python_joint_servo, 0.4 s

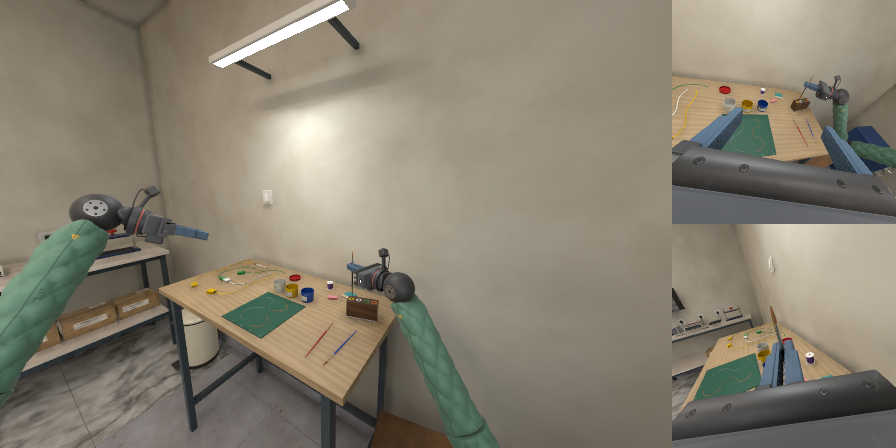R joints 29 26 0 118 -142 53 -1, 860 -325 190, 95 33 -1, 33 -95 2, 4. L joints 63 28 -20 95 -86 81 -15, 857 139 344, 25 -90 -36, -94 -31 13, 110. Torso joints 478. Camera 151 -30 493, 93 -31 -19, -32 -95 0
right.servo_j([0.505, 0.446, 0.004, 2.052, -2.471, 0.918, -0.021])
right.gripper.move(0.004)
left.servo_j([1.106, 0.489, -0.357, 1.664, -1.501, 1.419, -0.267])
left.gripper.move(0.110)
torso.move(0.478)

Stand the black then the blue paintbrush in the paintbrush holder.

right.servo_j([0.488, 0.444, 0.004, 2.050, -2.471, 0.902, -0.030])
right.gripper.move(0.000)
